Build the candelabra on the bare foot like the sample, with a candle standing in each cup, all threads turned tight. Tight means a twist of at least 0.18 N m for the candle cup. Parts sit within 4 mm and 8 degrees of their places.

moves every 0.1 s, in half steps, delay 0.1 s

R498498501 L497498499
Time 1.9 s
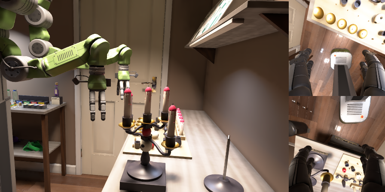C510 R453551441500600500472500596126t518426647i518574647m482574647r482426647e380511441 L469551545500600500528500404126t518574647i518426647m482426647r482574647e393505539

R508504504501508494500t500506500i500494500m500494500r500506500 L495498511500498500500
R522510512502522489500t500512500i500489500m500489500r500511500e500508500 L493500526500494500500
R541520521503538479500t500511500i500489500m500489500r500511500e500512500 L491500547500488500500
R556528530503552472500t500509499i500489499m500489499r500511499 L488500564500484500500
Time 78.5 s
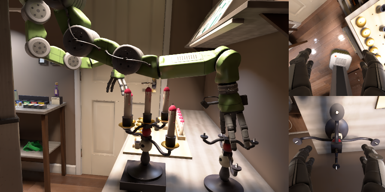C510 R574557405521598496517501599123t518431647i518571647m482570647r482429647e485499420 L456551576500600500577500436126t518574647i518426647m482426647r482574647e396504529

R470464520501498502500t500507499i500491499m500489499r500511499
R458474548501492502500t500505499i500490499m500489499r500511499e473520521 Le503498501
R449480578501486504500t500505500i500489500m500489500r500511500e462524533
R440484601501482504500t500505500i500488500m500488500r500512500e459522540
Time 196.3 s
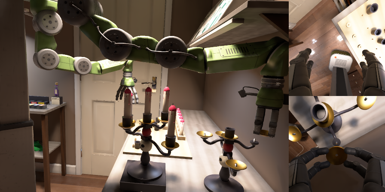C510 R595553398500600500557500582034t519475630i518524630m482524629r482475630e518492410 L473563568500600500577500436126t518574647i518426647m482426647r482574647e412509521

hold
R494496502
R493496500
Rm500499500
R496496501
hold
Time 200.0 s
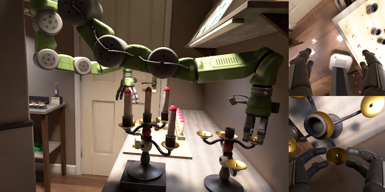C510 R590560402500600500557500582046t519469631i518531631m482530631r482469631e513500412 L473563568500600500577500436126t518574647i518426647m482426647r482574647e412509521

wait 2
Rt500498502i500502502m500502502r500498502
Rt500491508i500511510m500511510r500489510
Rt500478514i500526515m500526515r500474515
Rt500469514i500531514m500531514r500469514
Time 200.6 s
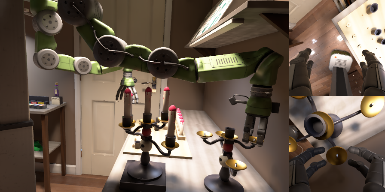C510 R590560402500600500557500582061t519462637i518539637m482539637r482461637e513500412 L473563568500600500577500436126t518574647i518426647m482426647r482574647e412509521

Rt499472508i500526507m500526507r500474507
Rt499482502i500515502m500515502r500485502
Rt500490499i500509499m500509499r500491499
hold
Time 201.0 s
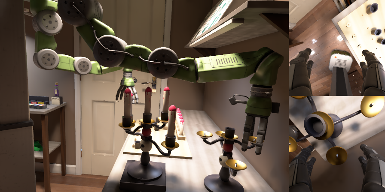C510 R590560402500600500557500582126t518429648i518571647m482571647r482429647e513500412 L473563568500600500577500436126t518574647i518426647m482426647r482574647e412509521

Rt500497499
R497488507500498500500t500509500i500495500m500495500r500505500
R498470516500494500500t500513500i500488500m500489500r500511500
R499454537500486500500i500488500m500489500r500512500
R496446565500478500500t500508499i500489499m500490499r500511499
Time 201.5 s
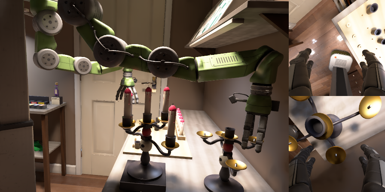C510 R590558403500600500556500583117t519435647i518567647m482568647r482432647e513499412 L473563568500600500577500436126t518574647i518426647m482426647r482574647e412509521

R490448593500466500500t500505500i500489500m500490500r500511500
R477456609500458500500t500505500i500489500m500489500r500511500
R459476614501454502500t500505500i500488500m500488500r500512500
R437500610501454502500t500506500i500488500m500489500r500511500
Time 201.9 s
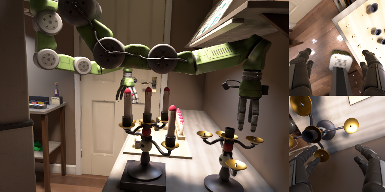C510 R588548420501600500536500593094t519443647i518553647m482555647r482446647e511497420 L473563568500600500577500436126t518574647i518426647m482426647r482574647e412509521

R422512606501456502500t500507500i500488500m500489500r500512500
R415512603501464502500t500508500i500488500m500488500r500512500
R413504604501468502500t500509500i500488500m500488500r500512500
R412502602501472502500t500509500i500495500m500490500r500505500
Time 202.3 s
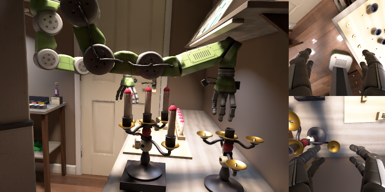C510 R577548439501600500510500600075t519450647i518541647m482543647r482458647e500504430 L473563568500600500577500436126t518574647i518426647m482426647r482574647e412509521

R413498604501474502500t500509500i500495500m500495500r500505500
R413498604501476502500t500510500m500496500r500503500
R411496601501476502500t500501499i500495499m500496499r500505499
R409500597499474503500t500505499i500489498m500488498r500512498
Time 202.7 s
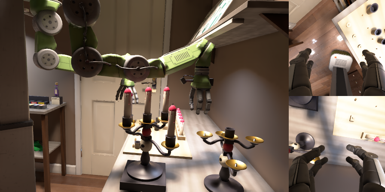C510 R557548463501600500488500599053t519463647i518532647m482532647r482467647e487506437 L473563568500600500577500436126t518574647i518426647m482426647r482574647e412509521

R403508589499470503500t500504500i500500501m500499500r500501500
R396520578501464502500t500506499i500496499m500495499r500505499
R387536557501456502500t500503500i500505501m500506501r500495501
R384552535501448502500
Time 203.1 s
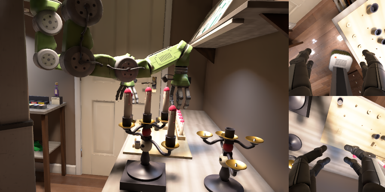C510 R538550482501600500467501594043t519468646i518527646m482527646r482473646e476508441 L473563568500600500577500436126t518574647i518426647m482426647r482574647e412509521

R386564509501442502500
R391574484501440502500m500502500
R400580466501440502500
R410584452499442503500r500499500
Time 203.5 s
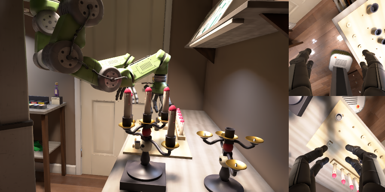C510 R515562485501600500434501575045t519469646i518530647m482531647r482470647e460519435 L472563568500600500577500436126t518574647i518426647m482426647r482574647e412509521

R422578449499448503500
R436566451501456502500
R452552458500466500500
R466540467500476500500
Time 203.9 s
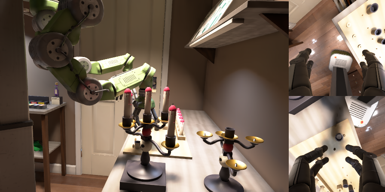C510 R499577476500600500411500546045t519469646i518530647m482531647r482469647e445528422 L473563568500600500577500436126t518574647i518426647m482426647r482574647e412509521

R477524480500484500500
R489510491
hold
hold
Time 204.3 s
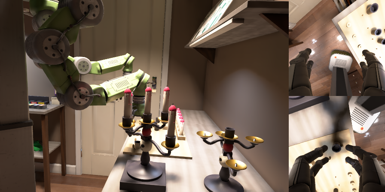C510 R494583471500600500406500534045t519469646i518530647m482531647r482469647e440530416 L473563568500600500577500436126t518574647i518426647m482426647r482574647e412509521

hold
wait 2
R501500497
hold
hold
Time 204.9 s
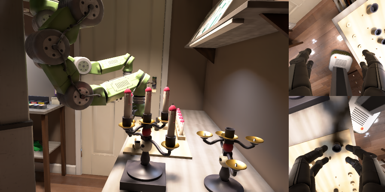C510 R495583471500600500406500534045t519469646i518530647m482531647r482469647e440530417 L473563568500600500577500436126t518574647i518426647m482426647r482574647e412509521

Re505510504
hold
hold
hold
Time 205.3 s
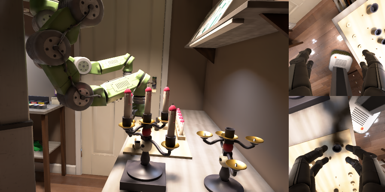C510 R495583471500600500406500534045t519469646i518530647m482531647r482469647e440531417 L473563568500600500577500436126t518574647i518426647m482426647r482574647e412509521

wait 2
R499522498t500504500i500495500m500495500r500505500
R499544498t500507500i500492500m500492500r500508500
R499554498498500501500t500511500i500488500m500488500r500512500
R499544498t500511500i500488500m500488500r500512500
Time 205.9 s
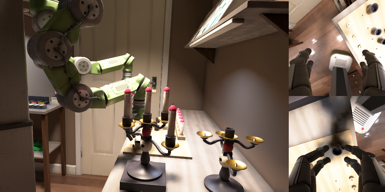C510 R495588471500600500406500534038t519473646i518527647m482527647r482473647e440532417 L473563568500600500577500436126t518574647i518426647m482426647r482574647e412509521

R499526498t500511500i500487500m500488500r500512500
Rt500501500i500497499m500498499r500502499
Rt500504499i500492498m500493498r500507498
Rt500503500i500497500m500496500r500504500
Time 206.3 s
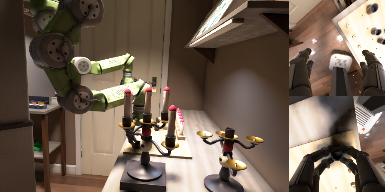C510 R495594471499600499406500534014t519484646i518514646m482515646r482485646e440533417 L473563568500600500577500436126t518574647i518426647m482426647r482574647e412509521

Rm500497501r500503501
Rt500503501i500502501m500498501r500502501
Rt500500499i500497499m500498499r500502499
Rt500502498i500493497m500494497r500505497
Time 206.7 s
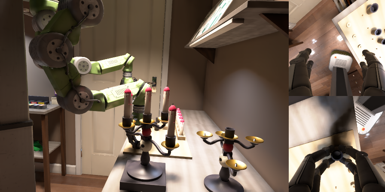C510 R495594471499600500406500534009t519488647i518512647m482513647r482488647e440533417 L473563568500600500577500436126t518574647i518426647m482426647r482574647e412509521

hold
Rt500504499i500493498m500494498r500506498
hold
hold
